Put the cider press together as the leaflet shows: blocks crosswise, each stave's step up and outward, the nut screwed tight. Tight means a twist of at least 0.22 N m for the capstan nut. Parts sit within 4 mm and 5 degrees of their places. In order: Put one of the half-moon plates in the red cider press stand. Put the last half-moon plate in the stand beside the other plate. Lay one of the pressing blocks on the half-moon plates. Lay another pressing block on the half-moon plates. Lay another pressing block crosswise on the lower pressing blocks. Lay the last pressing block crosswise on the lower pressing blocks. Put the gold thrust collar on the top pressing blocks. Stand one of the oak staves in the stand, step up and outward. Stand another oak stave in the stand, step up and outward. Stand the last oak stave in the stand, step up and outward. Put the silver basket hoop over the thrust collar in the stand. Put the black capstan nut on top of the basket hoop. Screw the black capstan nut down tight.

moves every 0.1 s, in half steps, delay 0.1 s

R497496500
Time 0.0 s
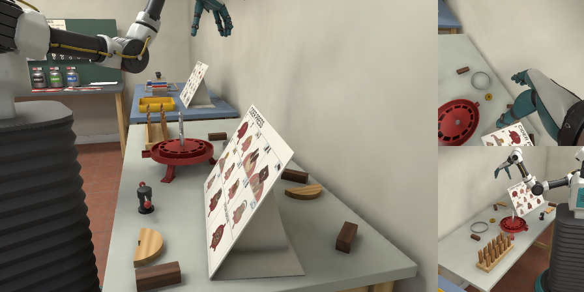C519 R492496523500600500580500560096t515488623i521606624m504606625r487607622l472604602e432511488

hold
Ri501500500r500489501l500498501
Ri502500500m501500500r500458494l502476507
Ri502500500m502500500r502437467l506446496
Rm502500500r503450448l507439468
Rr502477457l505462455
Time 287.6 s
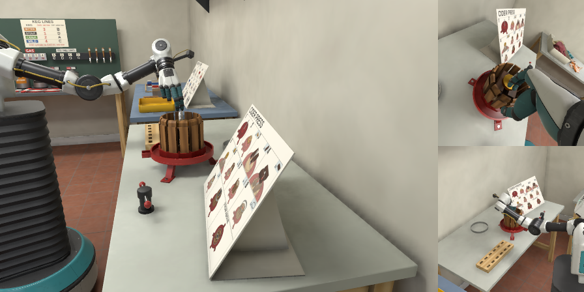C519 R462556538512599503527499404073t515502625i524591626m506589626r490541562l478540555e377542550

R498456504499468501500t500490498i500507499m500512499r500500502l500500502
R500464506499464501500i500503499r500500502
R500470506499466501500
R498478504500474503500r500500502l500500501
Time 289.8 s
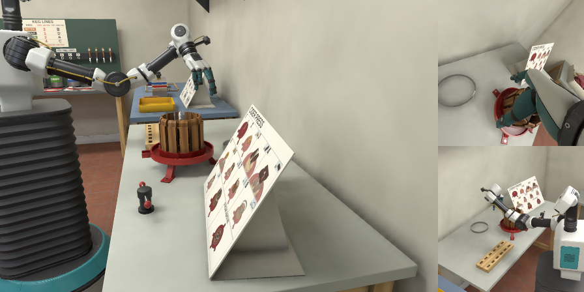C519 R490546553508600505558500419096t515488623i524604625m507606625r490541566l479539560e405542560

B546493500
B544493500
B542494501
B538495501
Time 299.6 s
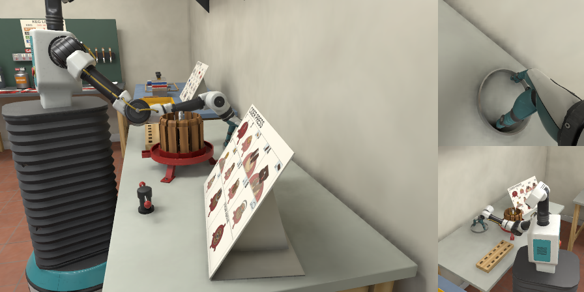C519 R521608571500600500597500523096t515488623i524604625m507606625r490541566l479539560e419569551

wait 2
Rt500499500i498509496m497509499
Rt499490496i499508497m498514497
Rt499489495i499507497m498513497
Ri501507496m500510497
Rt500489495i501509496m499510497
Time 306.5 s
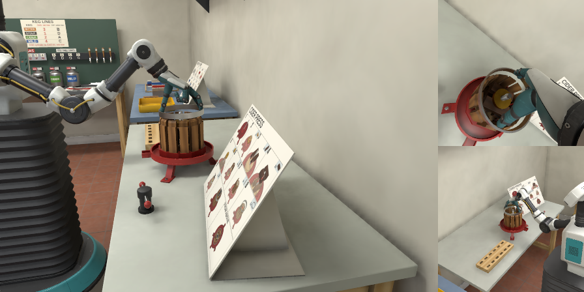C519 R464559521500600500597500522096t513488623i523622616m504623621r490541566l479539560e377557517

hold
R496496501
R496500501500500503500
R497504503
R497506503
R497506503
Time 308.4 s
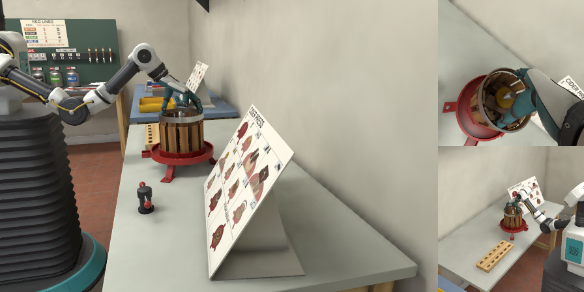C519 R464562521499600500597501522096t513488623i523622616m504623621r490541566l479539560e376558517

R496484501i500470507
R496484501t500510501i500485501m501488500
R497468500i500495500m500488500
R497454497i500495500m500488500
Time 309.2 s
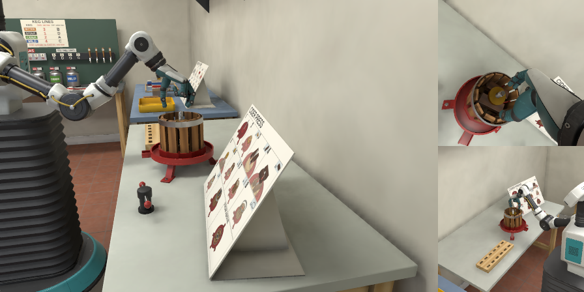C519 R463553516499600500597501523061t515507624i524582625m506584625r490541566l479539560e379554513

R477528395500496500500t500510499i500496499m500495499r500500499
R479532396500496500500t499498500i500504500m500503501r500500501l500500501
R477536398500496500500i500503500m500502500
R477538398501496499500
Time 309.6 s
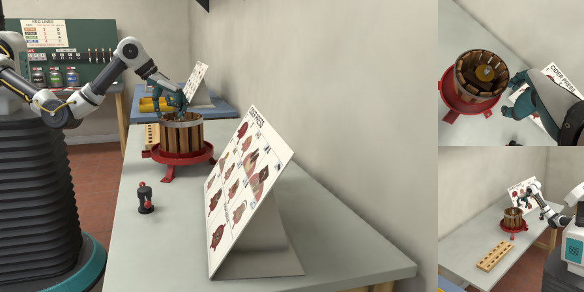C519 R459559493499600499596501526049t515515624i524580625m506580625r490540566l479539560e371557487

R477540398501494499500t500498500m500501500
R477542398
R479544399499496499500
R479546402499496499500
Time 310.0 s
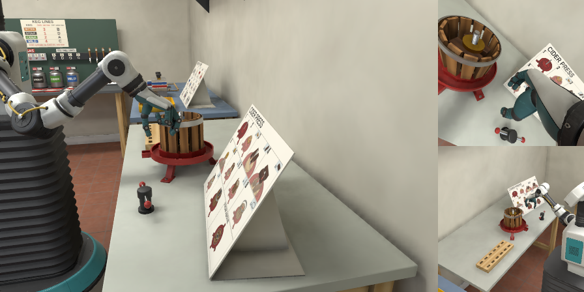C519 R454569471499600500596501530054t515512624i524581625m506582625r490540566l479539560e360556468

R480548403500496500500
R478552405501496499500
R481556413
R482558426499498499500
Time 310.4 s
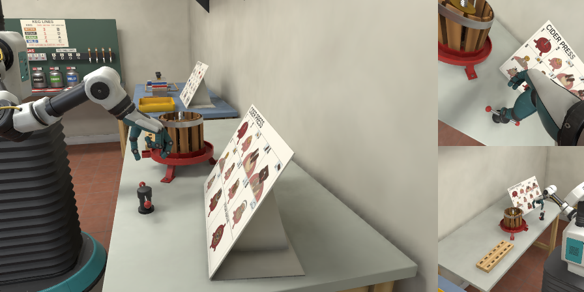C519 R451580451499600500594500533054t515512624i524581625m506581625r490540566l479539560e353552458

R487550452
R492538474500498500500
R496520493
hold
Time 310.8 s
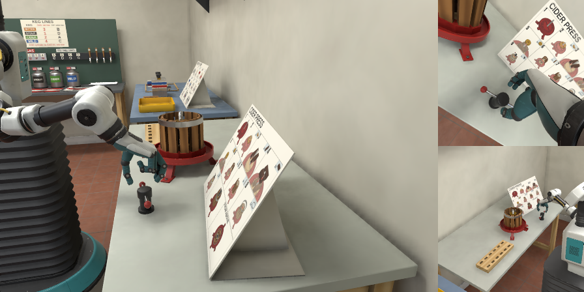C519 R449590441499600501594500534054t515512624i524581625m506581625r490540566l479539560e352552458

hold
hold
hold
R497510503499500499500t500506500i500494500m500494500
R496524504t500512500i500488500m500488500
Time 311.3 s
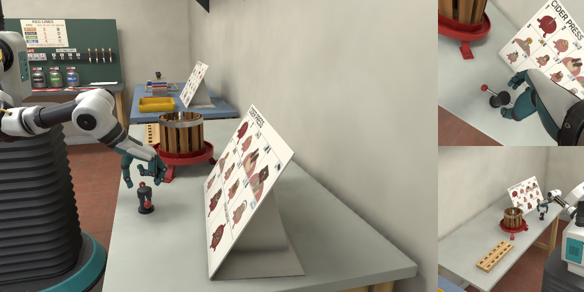C519 R449591441500600500594500534054t515512624i524581625m506581625r490540566l479539560e352552458

R496532504t500512500i500488500m500488500
R497524503t501504500i500498500m500498500r500500499l500500499
R497514503t501511498i499496499m500496498r500500497l500500498
Rt502522494i499491498m500491497l501500497
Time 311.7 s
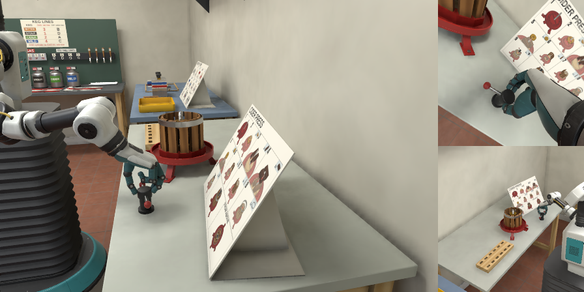C519 R449597442500600500594500534036t515521625i524572626m506572626r490540566l479539559e352554459

Rt502527492i499487497m500487496r500500497
Rr500500497l501501497
Rt503527491i498485496m499486495r500500497
R497492503r500500497l500500498
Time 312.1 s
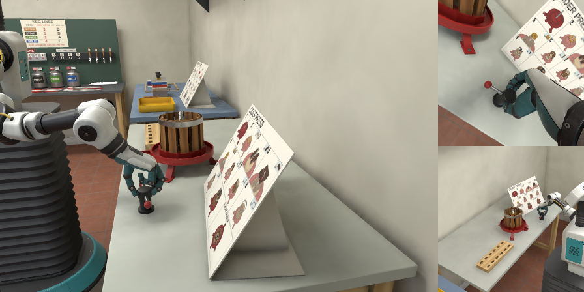C519 R449597441500600500594500534032t515524624i524571625m506571625r490540562l479540556e352554459

R498476504r500500497l500500498
R500454508l500500498
R503426530t502527492r500501497l500501498
R506412555500502500500t502525492i499487497m501487496l500501498
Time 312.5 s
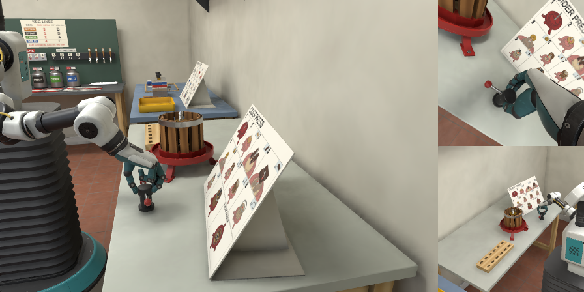C519 R449593443500600500594500534032t515524624i524571625m505570625r491540559l479540553e352553458

R509404574500504500500t502524493m501488496
R512408580500504500500t501523493i498488497m500489496r499501499l500501499
R513412584500504500500t501521494i498489497m500489496l500501499
R513412584501504501500t501520495i498490498m500490497r499501499
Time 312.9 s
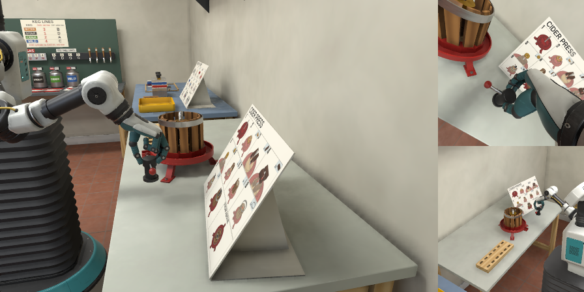C519 R452575457500600500595500532032t515524624i524571625m506571625r490541557l478541551e356553462

R513410587501504501500t501519495r500502499
R512412585500504500500t501519495m500491497
R513416589500504500500
R516422592500504500500
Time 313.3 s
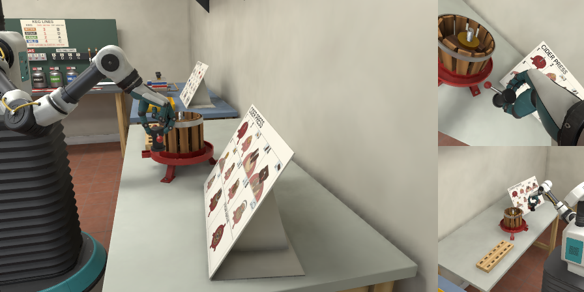C519 R455560472499600500596500529032t515523624i524571625m506571625r490543556l478542551e365553471

R519432598500504500500
R520442605500504500500
R520454608500504500500
R523464611499504499500
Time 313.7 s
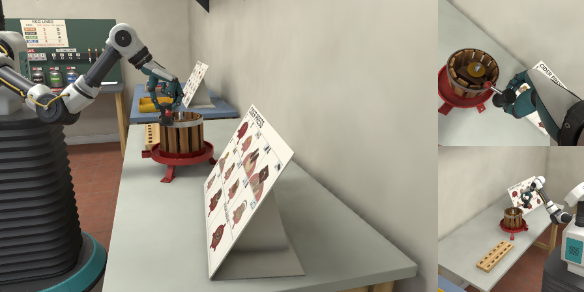C519 R460546495499600501597500526032t515523624i524571625m506571625r490543556l478542551e379549497

R521472607499504499500
R520478600
R514488578499502499500
R509498553
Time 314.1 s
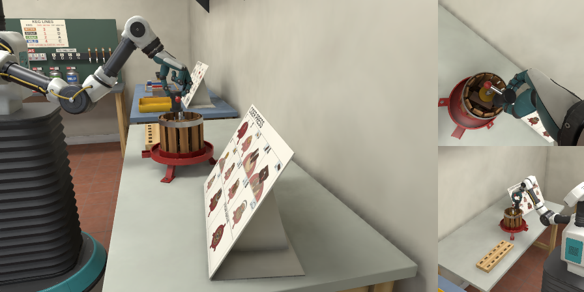C519 R464542516500600500597500524032t515523624i524571625m506571625r490543556l478542551e383546515

R502500526500502500500
R498496507t502520495m500490497
hold
hold
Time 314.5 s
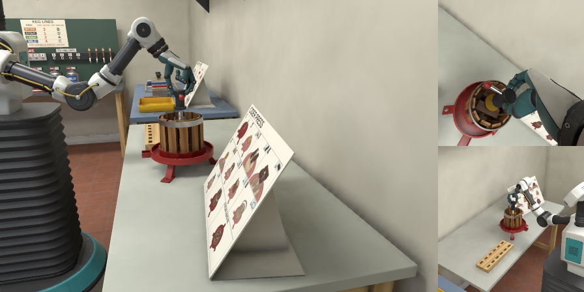C519 R465543520500600500597500522032t515523624i524571625m506571625r490543556l478542551e383546518

hold
R497496503500500497500
R496498501
R496498501502500496500
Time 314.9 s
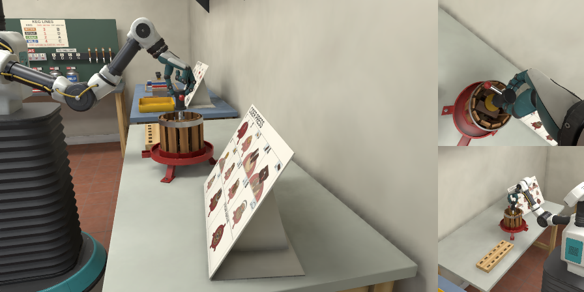C519 R465543520501600500597499522032t515523624i524571625m506571625r490543556l478542551e382547518

R494498500
R494500500500500497500
R496500501
R497502503
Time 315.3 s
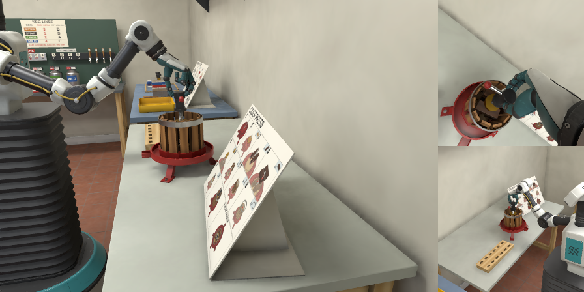C519 R465545520502600501597497522032t515523624i524571625m506571625r490543556l478542551e381549517

R497502503t502519495m500491497
R496504501
R496502501
hold
